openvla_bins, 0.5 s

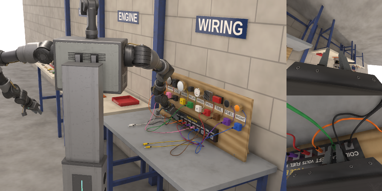R 240 163 2369, 55 67 50, -47 -25 84, 11. L -721 115 2203, 25 51 82, -92 -13 36, 30. Base. Camera 865, 3 -96 -27

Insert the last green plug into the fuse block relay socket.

128 128 128 128 128 128 77 128 128 128 128 128 128 69 128 128 128
